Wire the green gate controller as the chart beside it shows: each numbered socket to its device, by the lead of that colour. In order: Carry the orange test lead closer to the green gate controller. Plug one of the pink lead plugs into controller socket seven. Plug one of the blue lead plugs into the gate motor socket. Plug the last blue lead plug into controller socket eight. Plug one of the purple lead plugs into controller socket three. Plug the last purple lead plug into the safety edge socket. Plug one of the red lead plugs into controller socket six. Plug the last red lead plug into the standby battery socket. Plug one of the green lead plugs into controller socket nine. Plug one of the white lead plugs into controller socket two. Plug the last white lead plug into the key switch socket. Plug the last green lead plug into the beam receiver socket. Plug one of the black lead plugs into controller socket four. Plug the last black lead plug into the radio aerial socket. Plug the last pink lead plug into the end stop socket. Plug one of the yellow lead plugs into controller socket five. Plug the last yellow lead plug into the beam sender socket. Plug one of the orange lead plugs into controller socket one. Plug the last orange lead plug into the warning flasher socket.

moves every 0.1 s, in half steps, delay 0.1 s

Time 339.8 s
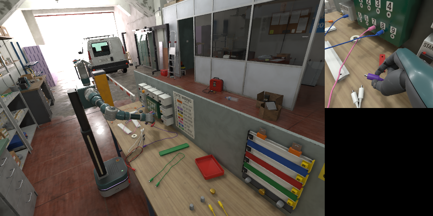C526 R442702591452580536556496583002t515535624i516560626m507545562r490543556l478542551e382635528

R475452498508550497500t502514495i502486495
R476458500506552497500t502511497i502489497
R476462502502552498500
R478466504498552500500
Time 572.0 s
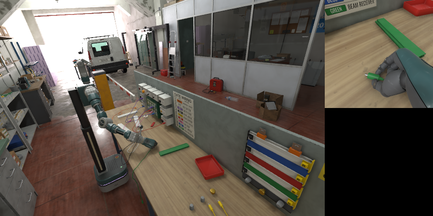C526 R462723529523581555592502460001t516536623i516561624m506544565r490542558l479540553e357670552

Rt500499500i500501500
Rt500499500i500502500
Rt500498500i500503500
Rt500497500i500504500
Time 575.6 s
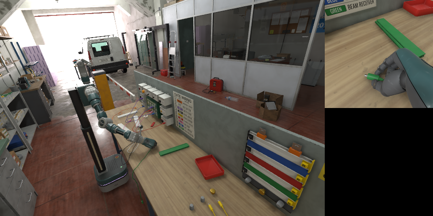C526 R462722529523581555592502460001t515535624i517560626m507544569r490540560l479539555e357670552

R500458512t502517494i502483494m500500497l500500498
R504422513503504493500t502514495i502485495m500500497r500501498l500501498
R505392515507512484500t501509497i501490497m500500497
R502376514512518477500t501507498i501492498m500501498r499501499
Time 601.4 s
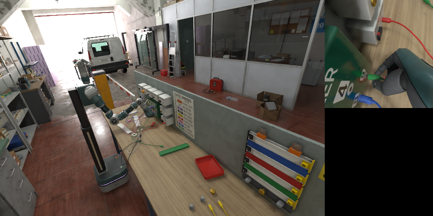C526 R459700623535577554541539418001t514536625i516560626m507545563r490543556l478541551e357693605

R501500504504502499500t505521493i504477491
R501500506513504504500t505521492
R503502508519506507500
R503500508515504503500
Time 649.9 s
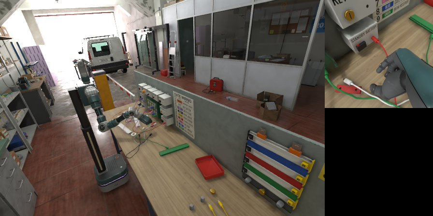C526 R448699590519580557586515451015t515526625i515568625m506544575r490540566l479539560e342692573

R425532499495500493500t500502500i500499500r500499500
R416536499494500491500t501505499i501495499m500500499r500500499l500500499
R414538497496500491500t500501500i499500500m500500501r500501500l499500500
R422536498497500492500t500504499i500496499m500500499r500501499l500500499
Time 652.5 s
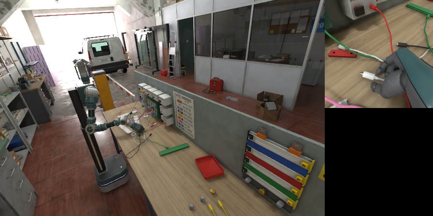C526 R426722595528581551586502449008t515530624i515564626m506543574r490540566l478539560e308695575

Rt500504500i501493500
Rt500504500i501493500
Rt500504500i501493499
Rt500504500
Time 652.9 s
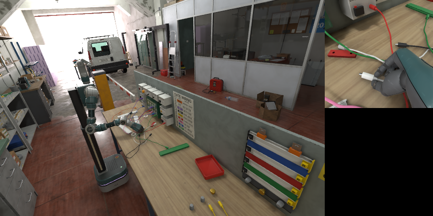C526 R426722595528581551586502449000t515535624i516556627m506543574r490540566l478539560e308695574

Rt499501500i500495499
Rt500506498i501491497m500500499r500500499l501500499
Rt500507497i501489496m500500497r500500497l501500497
hold
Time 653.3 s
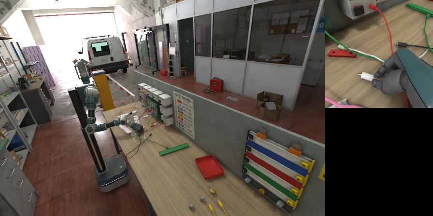C526 R426723595528581551586502449000t515537625i516553626m506543574r490540566l478539560e308695574

Rm500500497r500500497l500500497
Rm500500497r500500497l500500498
Rm500500497l500501498
hold
R499496504r500501499
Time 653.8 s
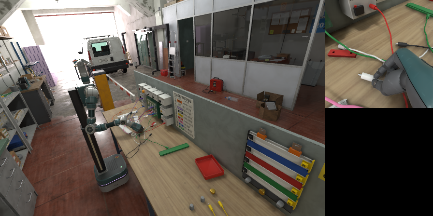C526 R426723595528581551586503449000t516537624i516552626m506544569r490540561l479540555e308695575

R501490504
R503480508r500501500
R506470511
R506472511
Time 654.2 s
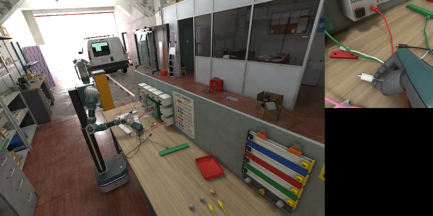C526 R427720596528581551586503449000t515536624i517552625m506544568r490541561l479540555e309695575

R501484506m500500499r500501499
R498494502l500500499
hold
hold
hold
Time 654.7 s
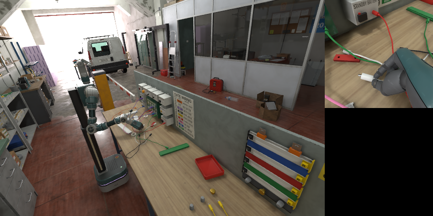C526 R427717597528581551586503449000t515536624i517552625m506544567r490542560l478540554e311695575

hold
R500500502
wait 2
R498498502
hold
R498498502502500500500
R499490506509498496500
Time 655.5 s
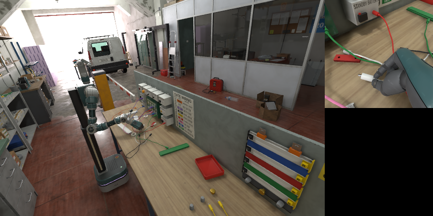C526 R428717597528581551586503449000t515536624i517552625m506544567r490542560l478540554e311696575

R502480514519496491500
R504468522530492485500
R505460528539490481500
R506452531543490478500
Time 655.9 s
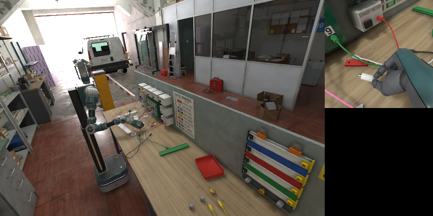C526 R428712601531569565588504453000t515536624i517552625m506544567r490542560l478540554e310695574

R506450535543490478500
R503448542536492483500m500501499
R501444551527494489500
R498442557515498495500
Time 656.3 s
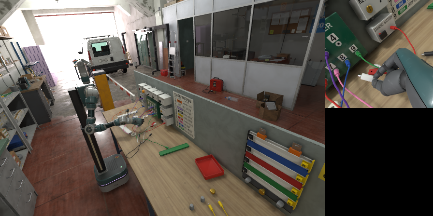C526 R430701609534544583592504460000t515536624i517552625m506544567r490542560l478540554e309694571

R496444560506502501500
R495446562501504506500e521512529
R495448562497506509500e528510521
R494452560494510511500e534510522
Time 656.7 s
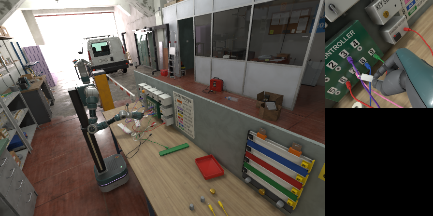C526 R429689622535541584591507459000t515536624i517552625m506545567r490542560l478540554e311697578

R496456560492516514500e547510524
R498464557489520516500e556508529
R499470551487522519500m500499501e563510544
R500478547485524521500l501500501e570508550
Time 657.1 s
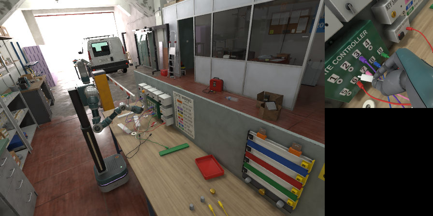C526 R429681633540550577584514448000t515536624i517552625m506545567r490542560l478540554e320699584

R502482546486526523500m500499502r500500501e581500546
R506488544482528524500e590492547
R511496539480530526500l500500501e597484542
R515508530482530526500r500499501e587482543
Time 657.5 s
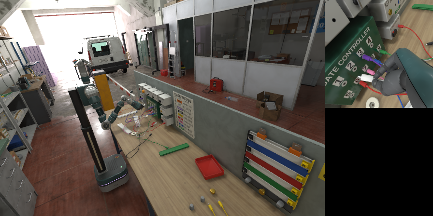C526 R430679642544565562569519431000t515536624i517552625m506543569r490542561l479540555e336699595

R518514519484530523500m500500501e568482549
R515516514487524519500
R510510510490516514500
R503506504m500501499r499500499
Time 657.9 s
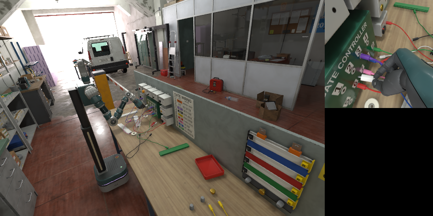C526 R434682645544577546551521417000t515536624i517552625m506543569r491541562l479540556e351696604

R498502500496502503500r499501499l500500499
Rm500500498r500501498
hold
R498498502
R503498504499504504500
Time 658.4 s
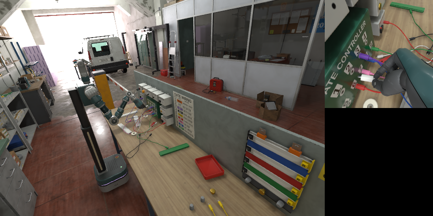C526 R435683645543579543549520415000t515536624i517552625m506544568r490542560l478540555e352695606

R505498503496510509500
R507496505492514514500
R511496506491516516500
R514496510492514514500e528482546
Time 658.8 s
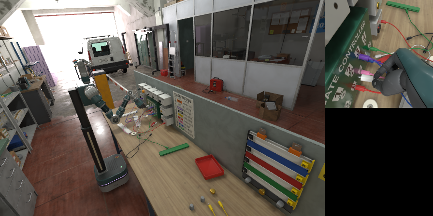C526 R436683645541583539543520412000t515536624i517552625m506543567r490542560l478540555e356693610

R514498510494510509500e516486544
R508498509e505492530
hold
hold
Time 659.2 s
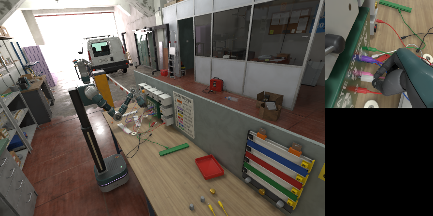C526 R439683647537587532534519408000t514536624i517552625m506543567r490542560l478540555e360690618

hold
hold
hold
R502500502494504509500e492494558
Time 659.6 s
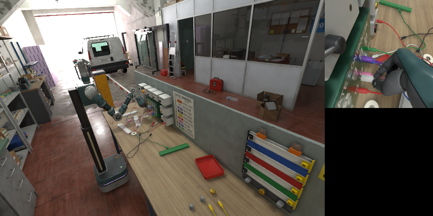C526 R439683647537587532534519408000t514536624i517552625m506543567r490542560l478540555e360690618

R505502503489508518500e491484595
R502502510493506516500
R501500506m500501499l500500499
R502498500498500500500
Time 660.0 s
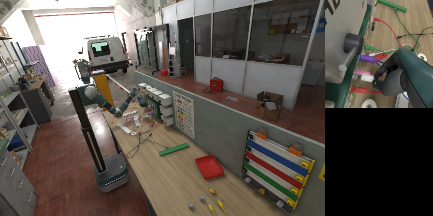C526 R440684648530592526529518406000t514537624i517552625m506544567r490542560l478540554e359688631

R504498501
hold
R499500504t502507498i501493498r500500499
Rt502508498i502492497m500500499l501501499
